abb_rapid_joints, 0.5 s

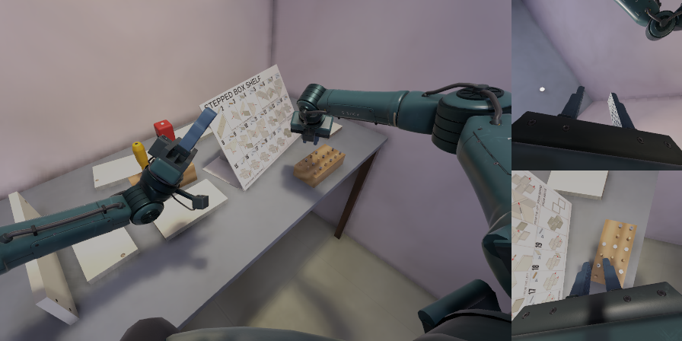R joints 85 47 -102 67 -117 64 72, 630 -431 140, 36 -34 -87, -66 -75 2, 23. L joints 72 20 -100 83 64 61 49, 485 -93 369, 13 -73 67, 87 -24 -42, 45. Torso joints 404. Base. Head -22 42. Camera 107 -31 579, 69 -28 -67, -37 -93 0
T_ROB_R: MoveAbsJ [85.3,46.7,-101.5,67.1,-117.0,64.2,72.3], vmax, fine, tool0;
T_ROB_R: g_MoveTo 22.8;
T_ROB_L: MoveAbsJ [71.9,19.6,-99.8,83.3,63.6,60.7,48.6], vmax, fine, tool0;
T_ROB_L: g_MoveTo 44.7;
Set_torso [404.3];
Set_base [0.0,0.0,0.0];
Set_head [-21.9,42.0];

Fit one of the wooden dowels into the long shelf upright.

T_ROB_R: MoveAbsJ [81.0,52.8,-107.1,66.0,-135.6,48.9,83.3], vmax, fine, tool0;
T_ROB_L: MoveAbsJ [72.0,19.7,-99.6,83.5,63.8,60.5,48.5], vmax, fine, tool0;
Set_torso [402.5];
